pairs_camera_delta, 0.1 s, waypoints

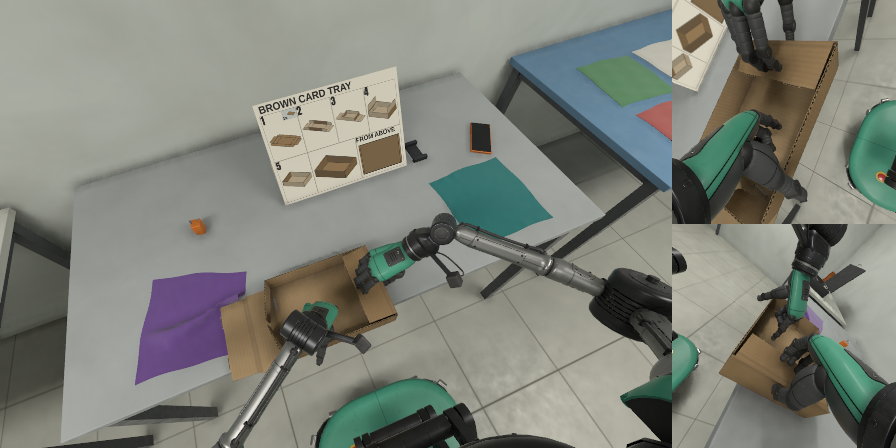R 102 149 765, -13 54 83, -94 20 -28, 40, tips 15 26 124, 22 80 125, 5 82 124, -12 74 121, -27 76 109. L -23 266 739, -3 74 67, -24 64 -73, 70, tips 15 12 123, 15 -103 124, 6 -44 74, -10 -40 66, -21 -39 59. Base. Camera 1601, -4 -51 -86

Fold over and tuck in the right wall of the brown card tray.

R: position x=+6 y=+11 z=+21 rotation rx=+0.0 ry=+2.5 rz=-1.5 grip=-15 thumb thumb_x=+2 thumb_y=+12 thumb_z=-3 index index_x=-1 index_y=-13 index_z=-1 middle middle_x=+0 middle_y=-7 middle_z=+1 ring ring_x=+0 ring_y=+0 ring_z=+0 little little_x=+0 little_y=+1 little_z=+0 | L: position x=-1 y=+7 z=+6 rotation rx=-2.6 ry=+0.4 rz=+1.0 grip=-16 thumb thumb_x=+0 thumb_y=-1 thumb_z=+0 index index_x=+2 index_y=+12 index_z=+3 middle middle_x=+0 middle_y=+0 middle_z=+0 ring ring_x=+0 ring_y=+0 ring_z=+0 little little_x=+0 little_y=+0 little_z=-1 | base forward=+0 left=+0 turn_left=+0.0
